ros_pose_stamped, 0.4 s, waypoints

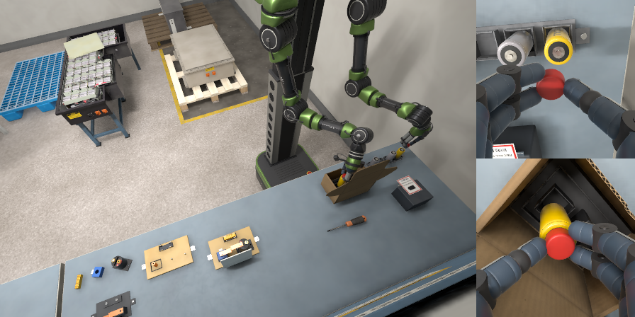R 571 -74 152, 0 -1 -100, -73 68 -1, 16, tips 0 -15 144, 12 19 147, -12 19 147. L 545 349 142, 0 0 -100, 23 97 0, 15, tips 0 15 145, 12 -17 147, -12 -18 147. Base. Camera 957 -722 1196, -56 17 -82, 38 92 -7
right_pose: {position: {x: 0.5714, y: -0.0741, z: 0.1520}, orientation: {x: 0.400, y: -0.916, z: 0.003, w: 0.000}}
right_gripper: {position: 0.0164}
right_thumb: {thumb_x: 0.0000, thumb_y: -0.0147, thumb_z: 0.1442}
right_index: {index_x: 0.0115, index_y: 0.0189, index_z: 0.1470}
right_middle: {middle_x: -0.0115, middle_y: 0.0188, middle_z: 0.1474}
left_pose: {position: {x: 0.5446, y: 0.3491, z: 0.1421}, orientation: {x: 0.114, y: 0.993, z: -0.002, w: 0.001}}
left_gripper: {position: 0.0152}
left_thumb: {thumb_x: 0.0000, thumb_y: 0.0146, thumb_z: 0.1455}
left_index: {index_x: 0.0115, index_y: -0.0171, index_z: 0.1469}
left_middle: {middle_x: -0.0115, middle_y: -0.0183, middle_z: 0.1472}
base: {forward: 0.0000, left: 0.0000, turn_left: 0.000}

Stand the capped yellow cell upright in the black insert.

right_pose: {position: {x: 0.5742, y: -0.0790, z: 0.1386}, orientation: {x: 0.400, y: -0.916, z: -0.031, w: 0.024}}
right_gripper: {position: 0.0021}
right_thumb: {thumb_x: 0.0000, thumb_y: -0.0046, thumb_z: 0.1406}
right_index: {index_x: 0.0115, index_y: 0.0091, index_z: 0.1436}
right_middle: {middle_x: -0.0115, middle_y: 0.0069, middle_z: 0.1431}
left_pose: {position: {x: 0.5446, y: 0.3491, z: 0.1421}, orientation: {x: 0.111, y: 0.994, z: -0.003, w: 0.002}}
left_gripper: {position: 0.0007}
left_thumb: {thumb_x: 0.0000, thumb_y: 0.0074, thumb_z: 0.1429}
left_index: {index_x: 0.0115, index_y: -0.0091, index_z: 0.1446}
left_middle: {middle_x: -0.0115, middle_y: -0.0136, middle_z: 0.1460}
base: {forward: -0.0001, left: 0.0000, turn_left: 0.000}
